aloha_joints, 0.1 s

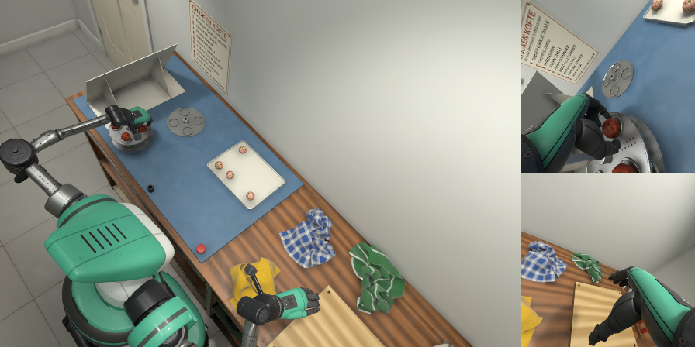R joints 106 98 -49 134 -101 98 -127, 378 -387 304, 21 -11 -97, 88 -41 24, 96, tips 15 -12 123, 21 106 124, 4 106 125, -13 107 122, -28 104 102. L joints 61 114 -55 114 81 -50 14, 425 545 110, -2 25 -97, -100 -9 0, 28, tips 15 -17 125, 15 -77 126, 6 -44 74, -10 -41 66, -21 -39 59. Torso joints 205. Base. Camera 67 -382 1354, 42 31 -85, 74 -66 13
[1.073, 1.986, -0.952, 1.992, 1.406, -0.866, 0.242, 0.29, 0.015, -0.017, 0.125, 0.015, -0.077, 0.126, 0.006, -0.044, 0.074, -0.010, -0.041, 0.066, -0.021, -0.039, 0.059, 1.859, 1.717, -0.858, 2.337, -1.771, 1.707, -2.215, 1.00, 0.015, -0.012, 0.123, 0.021, 0.106, 0.124, 0.004, 0.106, 0.125, -0.013, 0.107, 0.122, -0.028, 0.104, 0.102, 0.205, 0.000, 0.000, 0.000]

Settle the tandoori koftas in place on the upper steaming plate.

[1.073, 1.986, -0.952, 1.991, 1.405, -0.866, 0.242, 0.28, 0.015, -0.020, 0.125, 0.015, -0.074, 0.126, 0.007, -0.044, 0.074, -0.010, -0.041, 0.066, -0.021, -0.039, 0.059, 1.858, 1.716, -0.858, 2.337, -1.772, 1.707, -2.214, 1.00, 0.015, -0.012, 0.123, 0.021, 0.106, 0.124, 0.004, 0.106, 0.125, -0.013, 0.107, 0.122, -0.028, 0.104, 0.102, 0.205, 0.000, 0.000, 0.000]
